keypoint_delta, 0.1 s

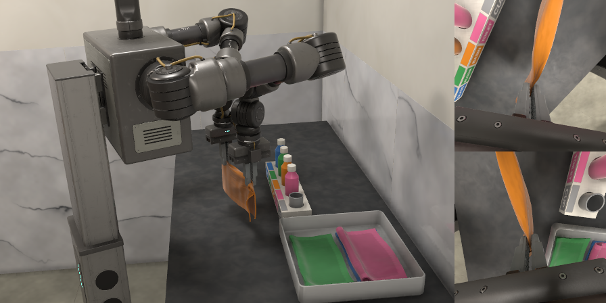R 32 679 1424, 0 100 0, 92 0 40, 6. L -39 679 1585, 0 100 0, -91 0 -40, 5. Base. Camera 855, -2 38 93, 100 5 0

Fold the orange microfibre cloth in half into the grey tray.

R512492498497500497504500504 L505492495505500501494500499 B500500500
